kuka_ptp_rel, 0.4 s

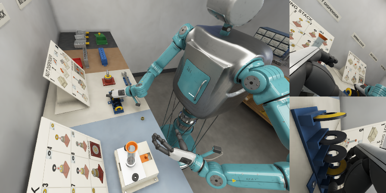R joints 34 12 -52 88 -35 -93 32, 536 -202 29, 14 -71 -69, 98 0 20, 27, tips 16 18 107, 16 76 108, 6 43 74. L joints -1 68 -31 106 17 38 112, 394 223 155, 3 -100 -6, -98 -2 -21, 96, tips 15 12 123, 21 -106 124, 4 -106 125. Torso joints 346. Base. Camera 631 441 641, -32 -65 -69, -93 36 10

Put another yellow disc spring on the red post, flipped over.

R: PTP_REL {A1 0.37, A2 0.13, A3 0.37, A4 1.58, A5 0.28, A6 -1.14, A7 -1.34}
R: GRIP(12.1)
R: SET_thumb({thumb_x 0.0, thumb_y 2.7, thumb_z -0.8})
R: SET_index({index_x 1.0, index_y -2.2, index_z -1.1})
R: SET_middle({middle_x 0.0, middle_y 0.0, middle_z -5.0})
